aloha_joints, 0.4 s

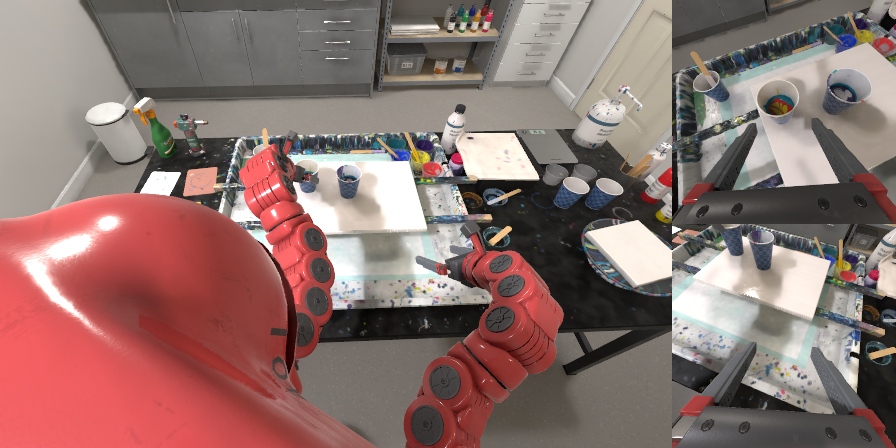R joints 1 8 -29 25 -20 -33 122, 605 160 187, 33 62 -71, 88 -47 0, 80. L joints 72 10 -29 24 -29 -31 138, 569 586 189, 60 29 -75, 44 -90 0, 80. Torso joints 716. Camera 139 53 817, 46 43 -78, 68 -73 0
[1.252, 0.166, -0.500, 0.416, -0.499, -0.533, 2.416, 1.00, 0.009, 0.140, -0.510, 0.441, -0.348, -0.581, 2.133, 1.00, 0.716]

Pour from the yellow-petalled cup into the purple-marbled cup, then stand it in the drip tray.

[1.422, 0.214, -0.466, 0.263, -0.360, -0.408, 2.593, 1.00, 0.009, 0.141, -0.510, 0.441, -0.348, -0.581, 2.133, 1.00, 0.716]
